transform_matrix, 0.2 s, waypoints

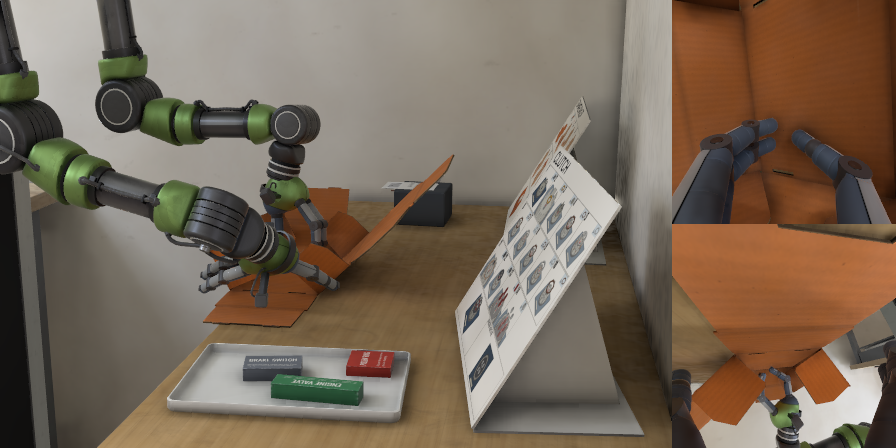R 472 -102 915, -22 73 -65, -97 -25 5, 126, tips 0 -101 128, 12 100 130, -12 100 130. L 474 131 907, 40 -23 -89, -88 17 -44, 16, tips 0 17 145, 12 -16 146, -12 -16 146. Base. Camera 904 -1536 1367, -21 95 -23, 98 22 -1
right matrix: 0.126 -0.967 -0.221 0.472 -0.637 -0.249 0.729 -0.102 -0.760 0.049 -0.648 0.915; gripper: 0.126; thumb: 0.000 -0.101 0.128; index: 0.012 0.100 0.130; middle: -0.012 0.100 0.130
left matrix: -0.249 -0.883 0.397 0.474 -0.959 0.168 -0.226 0.131 0.133 -0.437 -0.889 0.907; gripper: 0.016; thumb: 0.000 0.017 0.145; index: 0.012 -0.016 0.146; middle: -0.012 -0.016 0.146
base: 0.000 0.000 0.000

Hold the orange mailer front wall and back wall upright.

right matrix: 0.125 -0.967 -0.222 0.473 -0.637 -0.249 0.729 -0.102 -0.761 0.050 -0.647 0.914; thumb: 0.000 -0.103 0.126; index: 0.012 0.103 0.128; middle: -0.012 0.102 0.128
left matrix: -0.247 -0.884 0.397 0.473 -0.959 0.165 -0.231 0.131 0.139 -0.437 -0.888 0.895; gripper: 0.038; thumb: 0.000 0.040 0.149; index: 0.012 -0.016 0.147
